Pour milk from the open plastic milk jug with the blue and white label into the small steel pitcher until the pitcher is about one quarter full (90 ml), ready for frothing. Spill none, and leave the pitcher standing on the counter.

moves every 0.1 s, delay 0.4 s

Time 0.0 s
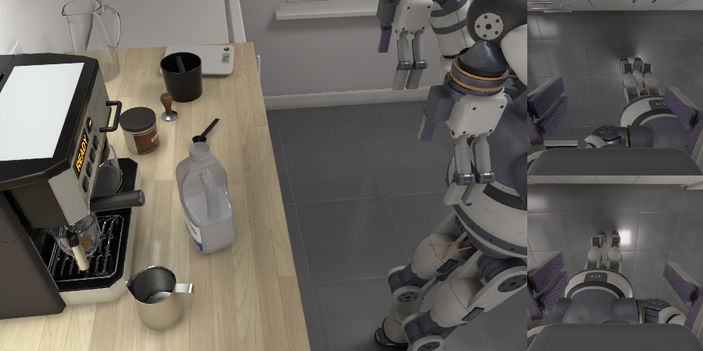C545 R565614435500600500489500599120e591584492 L568614368500600500489500599120e616588331

hold
L495503500502502501500
L488507500505504503500
L478513500510508506500
L469518500514512509500
L459524500518516512500
L450529501521520517500
L444532502522521520500
L442533502522521523500e485544471
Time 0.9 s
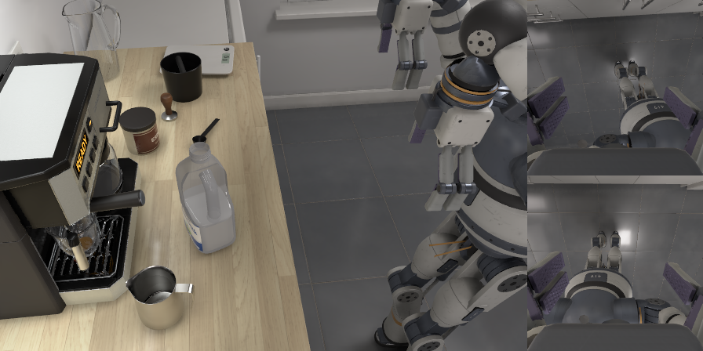C545 R565614435500600500489500599120e591584492 L564617368496600507495493600120e614590328

L442533503520520525500e484545476
L442533503519520527500
L443533504517518529500
L443529504516516531500
L443531504515515532500
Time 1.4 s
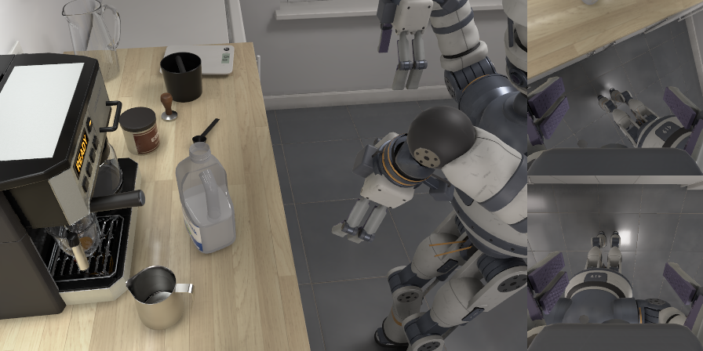C545 R565614435500600500489500599120e591584492 L537632369478585547537463585120e607606316

L441533505514514533500
L446531505511511532500
L454526505509508528500e472545519
L464520505506505523500e477537521
L473515504505502518500
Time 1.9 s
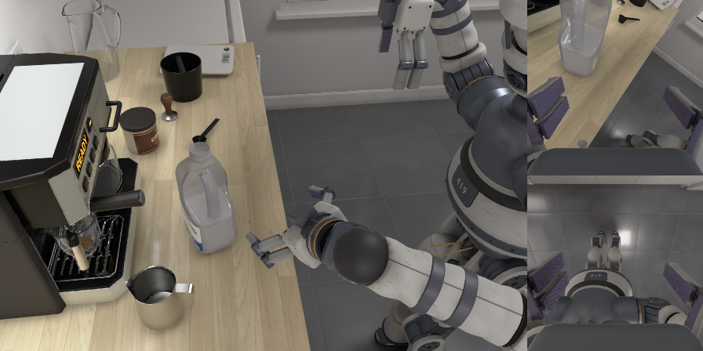C545 R565614435499600500489500599120e591584492 L512646372464557574574468560120e597627311

L483513503503501511500
L491506501
hold
hold
hold
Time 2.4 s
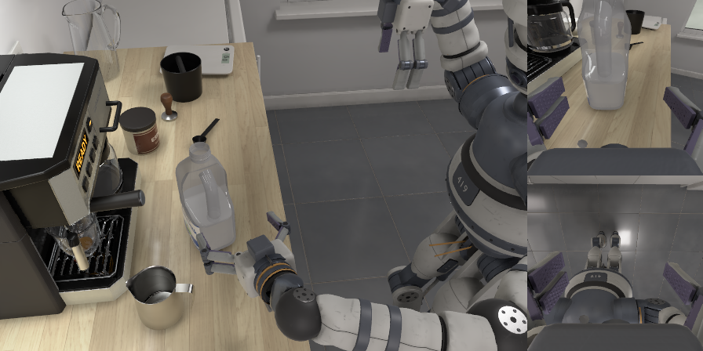C545 R565614435500600500489500599120e591584492 L492658374458529586589497545120e583646320

L494505504
L489508510
L483512520
L480513527
L479514532
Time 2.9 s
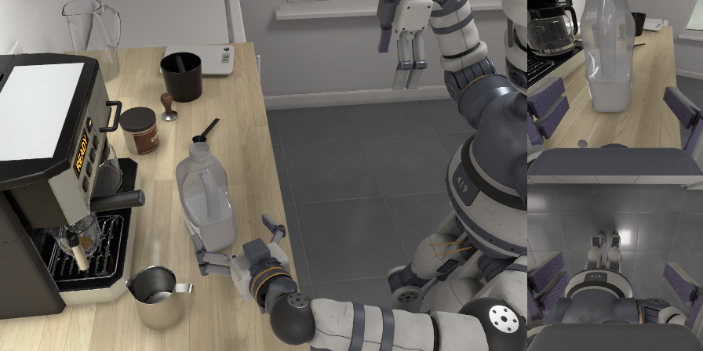C545 R565614435500600500489500599120e591584492 L490659374457526586589500545120e582648322

L481512534
L483510532
L486508527
L489506520
L492504514
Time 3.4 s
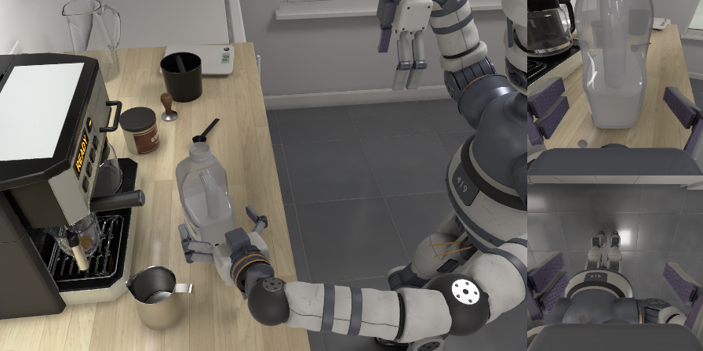C545 R565614435500600500489500599120e591584492 L481665386457526587590500544120e574650333

L495502507
hold
hold
L500500500
hold
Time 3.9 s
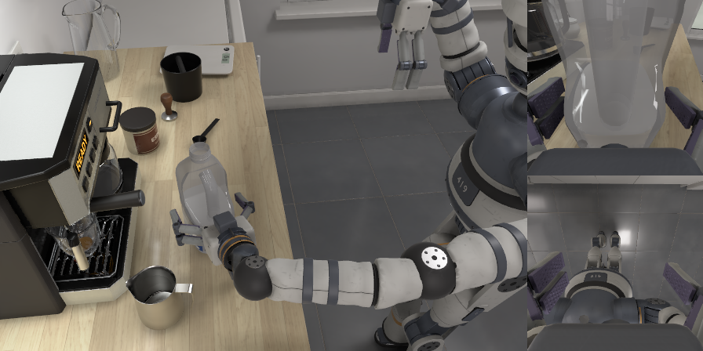C545 R565614435500600500489500599120e591584492 L476669397457526586590500545120e568651348

hold
L500500500500500500460
L500500500500500500460
L500500500500500500460
hold
L500500500500500500473
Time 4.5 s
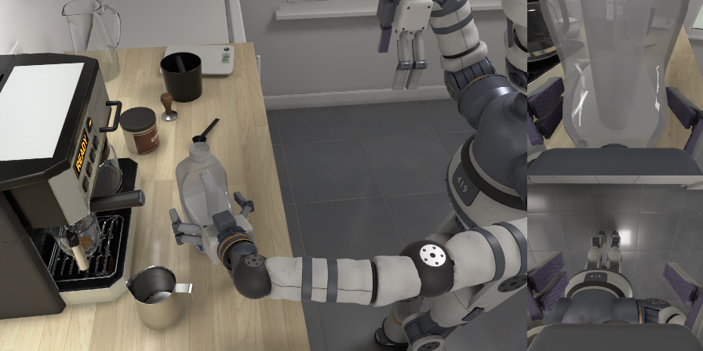C545 R565614435500600500489500599120e591584492 L475669397457526586589500545120e568651349

hold
hold
hold
hold
hold
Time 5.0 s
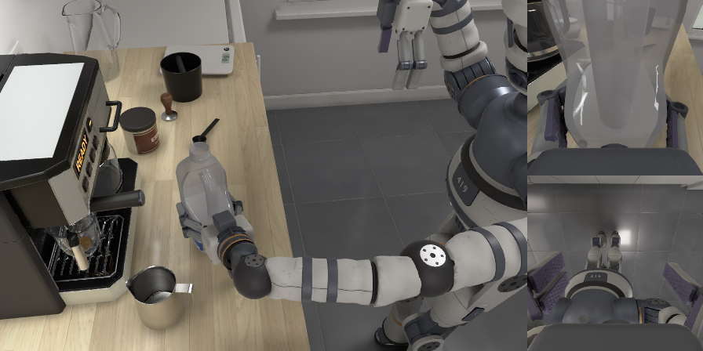C545 R565614435500600500489500599120e591584492 L475669397457526586589500545084e568651349

L500498501
L500493501
L500488501
L500482500
L501482499
L501484499
L501488500
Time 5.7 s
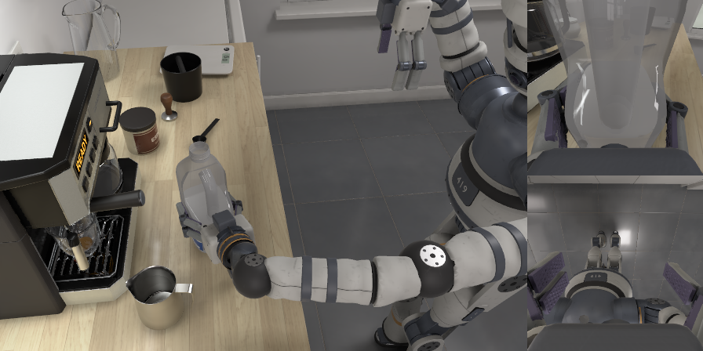C545 R565614435500600500489500599120e591584492 L475669397457527586589500545084e568651349

hold
hold
hold
L503497496502499497500
L506495492504498494500
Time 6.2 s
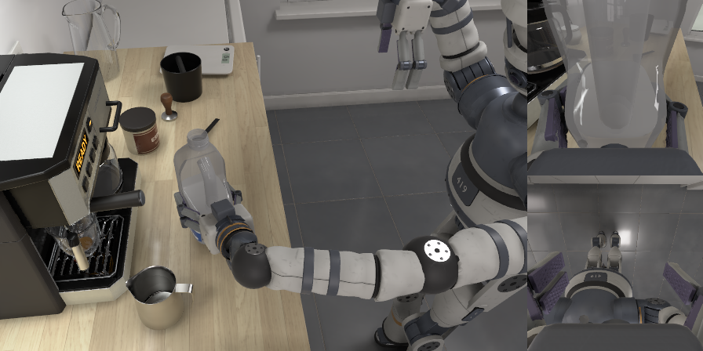C545 R565614435500600500489500599120e591584492 L475661397457526586589500545084e568647348

L510493488506497489500
L512492486508497486500
L513492486509496484500
L512494486509497484500
L512495487510497484500
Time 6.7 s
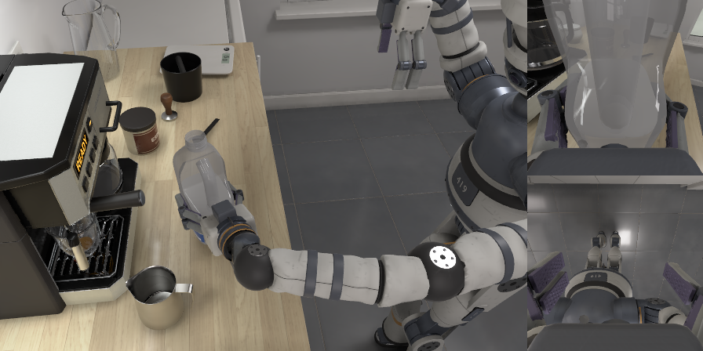C545 R565614435500600500489500599120e591584492 L477660395457526586588493546084e569647345

L511496488510497484500
L510496489510497484500
L509496489510498485500
L509497490510498485500
L509499490511497484500e507506490
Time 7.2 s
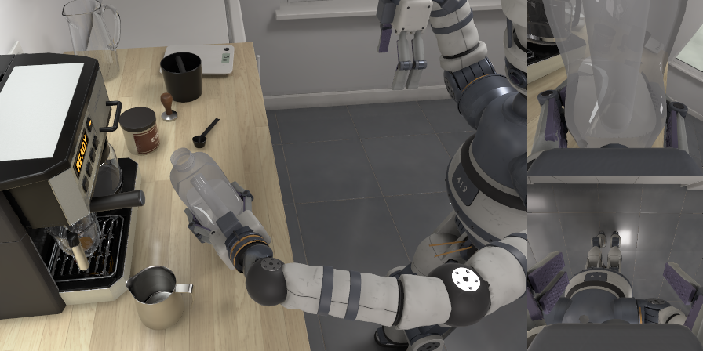C545 R565614435500600500489500599120e591584492 L482658388458524588579463548084e573645335

L509499490511497485500
L508498490511498485500
L508499491511498485500
L507500492510498485500
L507500493509498487500
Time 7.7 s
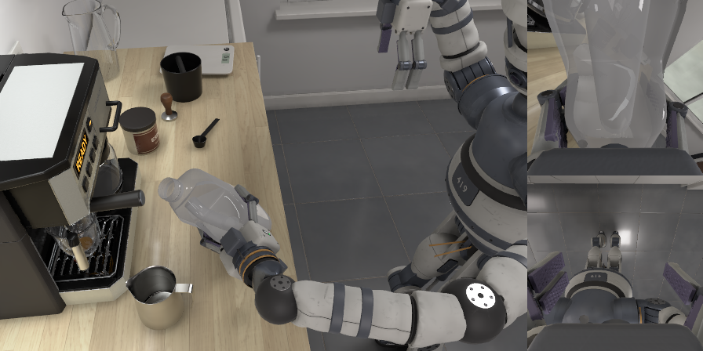C545 R565614435500600500489500599120e591584492 L486657384460520589565438544084e577646329

L506499494508499489500
L505500496506499491500
L503499497505499494500
hold
L501498499501500499500
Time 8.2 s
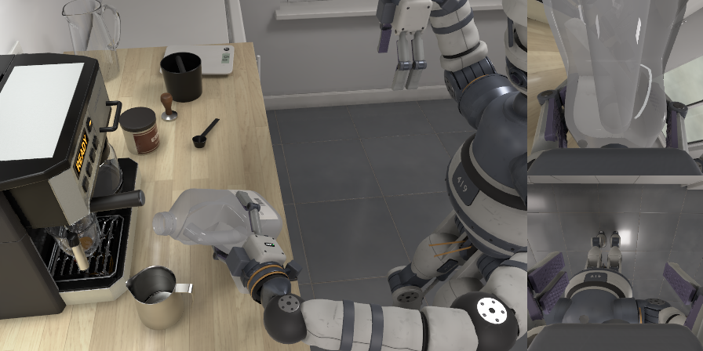C545 R565614435500600500489500599120e591584492 L490657379460514591543416532084e580648324

hold
hold
hold
L500498501503500496500
L500498501506500492500
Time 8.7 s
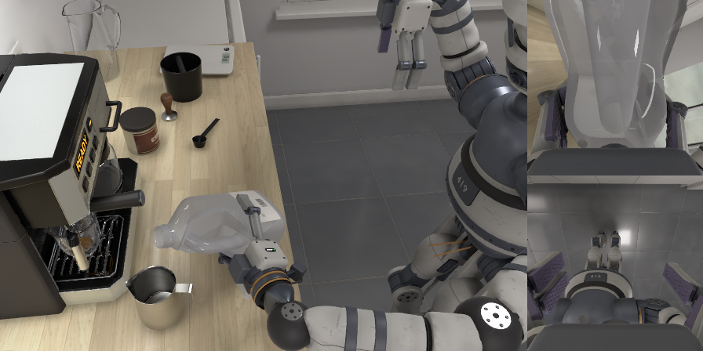C545 R565614435500600500489500599120e591584492 L491657378461512591536411528084e581649323

L500498501509500489500
L500498500509500488500
L501498500509500488500
L501498500509500489500
L500499501508500491500
L500498501506500492500
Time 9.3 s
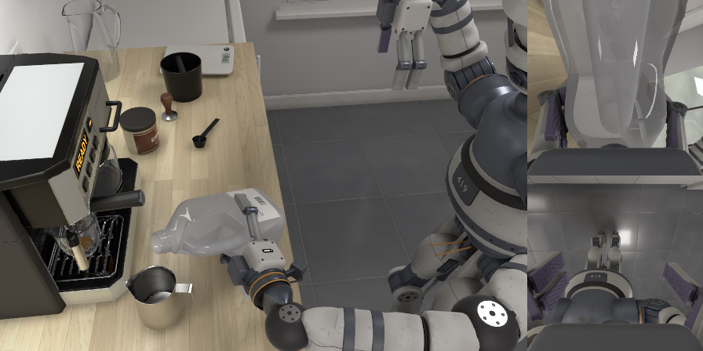C545 R565614435500600500489500599120e591584492 L491657378461510592530407523084e580649324

L500498501505500493500
L501497500504500495500
L501498500503500496500
L500498500502500497500
hold
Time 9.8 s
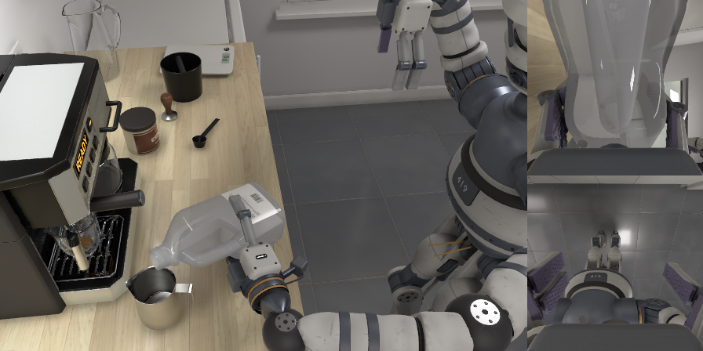C545 R565614435500600500489500599120e591584492 L491657378463504593510401508084e580651325

hold
hold
hold
hold
hold
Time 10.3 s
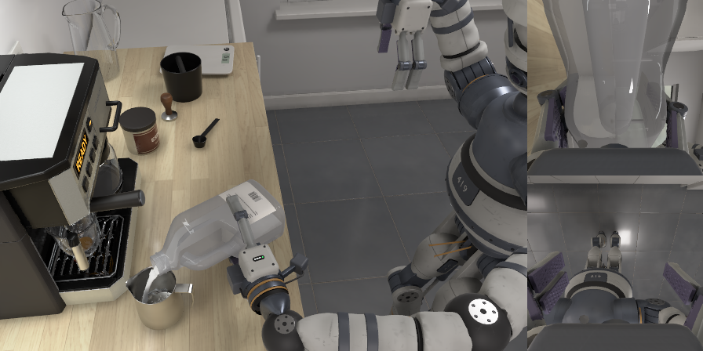C545 R565614435500600500489500599120e591584492 L491657378463501593502400502084e579651326

hold
hold
hold
hold
hold
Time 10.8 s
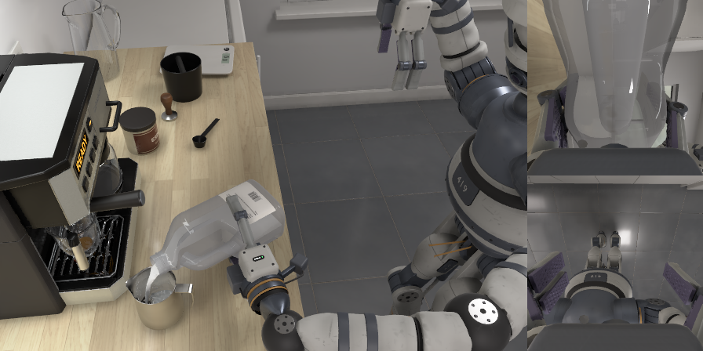C545 R565614435500600500489500599120e591584492 L491657378463501593502400503084e579651326

hold
hold
hold
hold
hold
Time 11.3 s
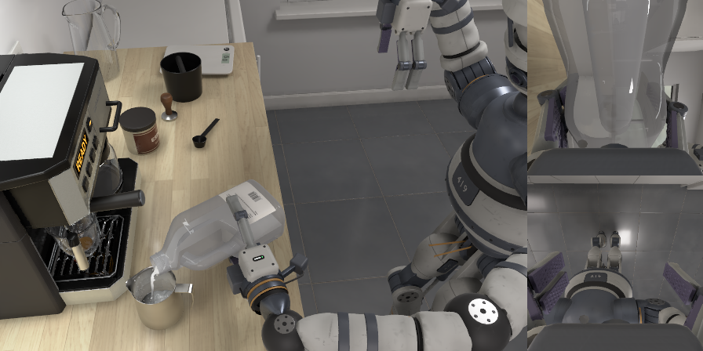C545 R565614435500600500489500599120e591584492 L491657378463501593502400503084e579651326

hold
hold
hold
hold
hold
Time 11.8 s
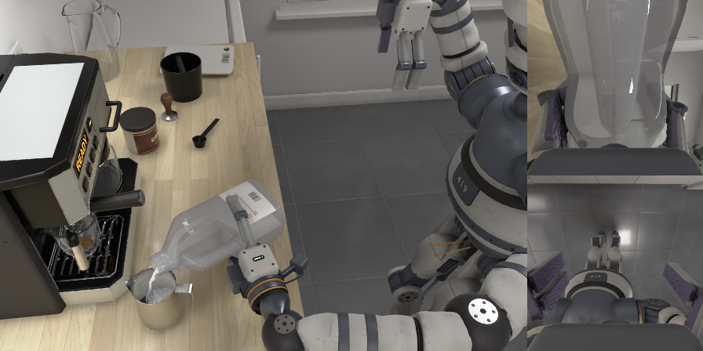C545 R565614435500600500489500599120e591584492 L491657378463501593503400503084e579651326

hold
hold
hold
hold
hold
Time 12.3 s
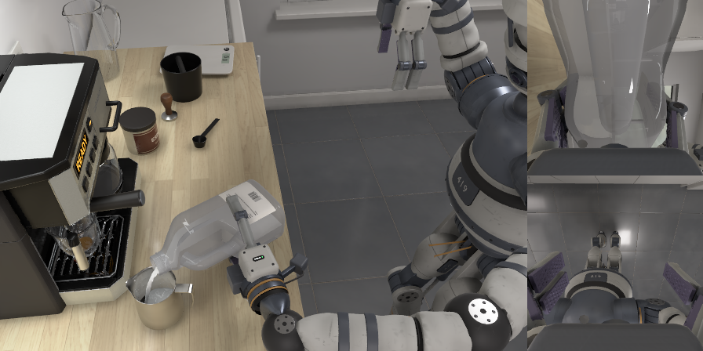C545 R565614435500600500489500599120e591584492 L491657378463501593503400503084e579651326

hold
hold
hold
hold
hold
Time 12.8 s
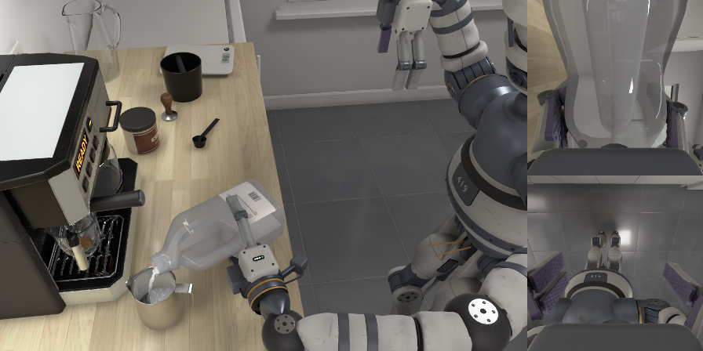C545 R565614435500600500489500599120e591584492 L491657378463501593503400503084e579651326

hold
hold
hold
L501499500500500501500
L501499500497500505500
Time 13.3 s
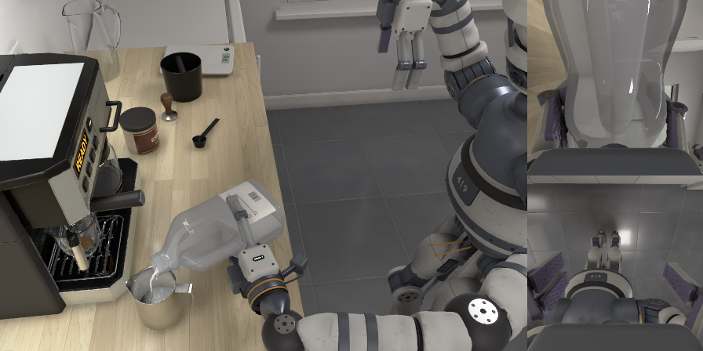C545 R565614435500600500489500599120e591584492 L491657378463501593503400503084e579651326

L501499500493500510500
L500498500490500513500
L500498500489500515500
L501499500489500515500
L501499500489500514500
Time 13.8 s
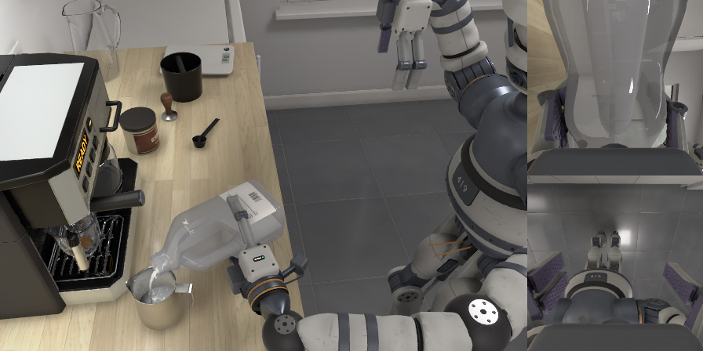C545 R565614435500600500489500599120e591584492 L491657378463501593503400503084e579651325

L501499500491500512500
L500498500493500510500
L500499500496500506500
hold
L501498500
